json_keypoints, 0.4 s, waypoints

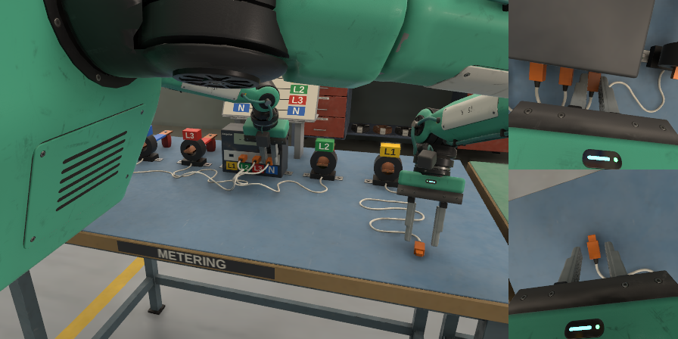R 484 -492 30, -37 6 -93, 14 99 1, 36. L 756 -136 63, 37 -2 -93, -5 -100 0, 17. Base. Camera -205 -348 419, 90 24 -37, 25 -97 -1
{"right": {"points": [528.2, -499.8, 141.5, 479.7, -520.2, 30.1, 487.3, -464.7, 30.7]}, "left": {"points": [712.1, -133.9, 174.6, 755.5, -154.2, 63.1, 757.2, -117.3, 63.1]}, "base": [0.0, 0.0, 0.000]}

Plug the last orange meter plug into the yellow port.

{"right": {"points": [529.1, -499.8, 127.3, 480.6, -520.2, 15.9, 488.2, -464.8, 16.5]}, "left": {"points": [720.2, -133.5, 173.6, 765.5, -145.7, 62.7, 766.4, -125.8, 62.7]}, "base": [0.2, 0.0, 0.000]}
